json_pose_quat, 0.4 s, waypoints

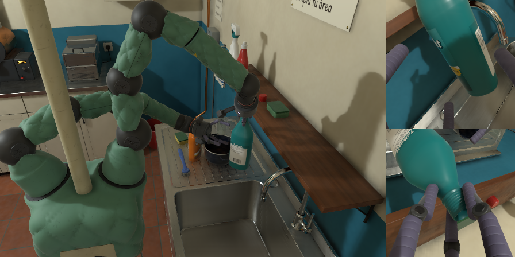R 124 -606 1378, 52 -23 -82, 72 64 28, 35. L 197 -564 1239, -68 -73 0, -73 68 0, 102. Camera -785 -225 1970, 82 -16 -55, -19 -98 0
{"right": {"position": [0.124, -0.606, 1.378], "rotation": [0.297, 0.425, 0.855, 0.016], "gripper": 0.035}, "left": {"position": [0.197, -0.564, 1.239], "rotation": [0.647, 0.286, -0.649, 0.282], "gripper": 0.102}}

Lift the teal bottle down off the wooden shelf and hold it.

{"right": {"position": [0.160, -0.574, 1.380], "gripper": 0.020}, "left": {"position": [0.198, -0.563, 1.238]}}
